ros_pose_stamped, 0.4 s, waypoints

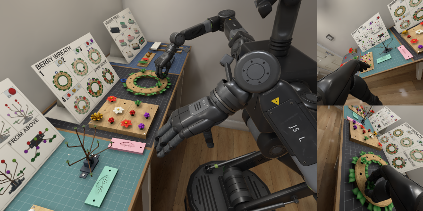R 407 -391 41, 0 0 -100, 81 59 0, 6, tips 15 34 124, 23 55 125, 6 55 125, -11 43 56, -22 42 51. L 401 337 272, 0 0 -100, -100 0 0, 96, tips 15 12 123, 21 -106 124, 4 -106 125, -13 -107 122, -28 -104 102. Base. Camera 480 663 633, -4 -80 -61, -100 4 2
right_pose: {position: {x: 0.4071, y: -0.3907, z: 0.0414}, orientation: {x: 0.455, y: 0.891, z: 0.001, w: 0.001}}
right_gripper: {position: 0.0061}
right_thumb: {thumb_x: 0.0149, thumb_y: 0.0340, thumb_z: 0.1240}
right_index: {index_x: 0.0232, index_y: 0.0546, index_z: 0.1248}
right_middle: {middle_x: 0.0060, middle_y: 0.0554, middle_z: 0.1246}
right_ring: {ring_x: -0.0105, ring_y: 0.0430, ring_z: 0.0557}
right_little: {little_x: -0.0219, little_y: 0.0422, little_z: 0.0510}
left_pose: {position: {x: 0.4005, y: 0.3366, z: 0.2717}, orientation: {x: 0.707, y: -0.707, z: -0.001, w: 0.000}}
left_gripper: {position: 0.0960}
left_thumb: {thumb_x: 0.0151, thumb_y: 0.0120, thumb_z: 0.1231}
left_index: {index_x: 0.0211, index_y: -0.1057, index_z: 0.1242}
left_middle: {middle_x: 0.0040, middle_y: -0.1062, middle_z: 0.1253}
left_ring: {ring_x: -0.0125, ring_y: -0.1069, ring_z: 0.1215}
left_little: {little_x: -0.0281, little_y: -0.1044, little_z: 0.1022}
base: {forward: 0.0000, left: 0.0000, turn_left: 0.000}

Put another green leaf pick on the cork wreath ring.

right_pose: {position: {x: 0.4071, y: -0.3906, z: 0.0415}, orientation: {x: 0.455, y: 0.891, z: 0.001, w: 0.002}}
right_gripper: {position: 0.0099}
right_thumb: {thumb_x: 0.0147, thumb_y: 0.0313, thumb_z: 0.1243}
right_index: {index_x: 0.0229, index_y: 0.0570, index_z: 0.1251}
right_middle: {middle_x: 0.0061, middle_y: 0.0578, middle_z: 0.1250}
right_ring: {ring_x: -0.0098, ring_y: 0.0424, ring_z: 0.0559}
right_little: {little_x: -0.0211, little_y: 0.0412, little_z: 0.0512}
left_pose: {position: {x: 0.4011, y: 0.3370, z: 0.2714}, orientation: {x: 0.707, y: -0.707, z: -0.001, w: 0.000}}
base: {forward: -0.0010, left: 0.0000, turn_left: 0.000}
